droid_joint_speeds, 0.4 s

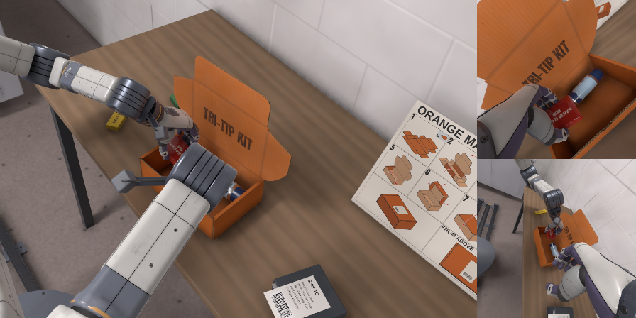R joints 64 97 -57 125 117 -62 -36, 378 -327 1130, 0 0 -100, 50 87 0, 37, tips 15 21 124, 21 73 125, 4 73 125, -13 74 122, -28 76 109. L joints 47 11 -68 102 13 -96 70, 513 -41 942, 0 0 -100, -100 -2 0, 51, tips 15 -12 124, 21 -78 125, 4 -77 125, -12 -77 121, -28 -74 109. Torso joints 781. Base. Camera 124 -769 1798, 42 54 -73, 83 -56 7

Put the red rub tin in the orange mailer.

[0.00, 0.00, 0.00, 0.01, 0.00, 0.00, 0.01, 0.61, 0.000, 0.000, 0.000, 0.000, 0.000, 0.000, 0.000, 0.000, 0.000, 0.000, 0.000, 0.000, 0.000, 0.000, 0.000, -0.18, 0.04, -0.11, -0.19, -0.17, 0.31, 0.04, 0.63, 0.000, 0.000, 0.000, 0.000, 0.000, 0.000, 0.000, 0.000, 0.000, 0.000, 0.000, 0.000, 0.000, 0.000, 0.000, 0.000, 0.000, 0.000, 0.000]
